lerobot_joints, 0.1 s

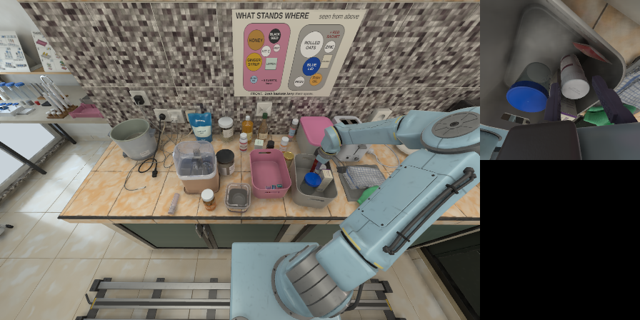R joints 58 45 50 111 -62 56 -32, 497 -189 964, 0 0 -100, 58 -81 0, 45. Torso joints 573. Base. Head 0 49. Camera 19 184 1558, 66 0 -75, 0 -100 0
{"j1.pos": 58.4, "j2.pos": 44.7, "j3.pos": 50.4, "j4.pos": 111.0, "j5.pos": -61.9, "j6.pos": 55.6, "j7.pos": -32.3, "grip.pos": 63, "t1.pos": 572.5, "forward.pos": 0.0, "left.pos": 0.0, "turn_left.pos": 0.0, "pan.pos": 0.0, "tilt.pos": 48.7}

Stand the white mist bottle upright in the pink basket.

{"j1.pos": 59.1, "j2.pos": 41.2, "j3.pos": 52.7, "j4.pos": 111.7, "j5.pos": -59.0, "j6.pos": 58.0, "j7.pos": -33.5, "grip.pos": 63, "t1.pos": 572.6, "forward.pos": 0.0, "left.pos": 0.0, "turn_left.pos": 0.0, "pan.pos": 0.0, "tilt.pos": 48.7}
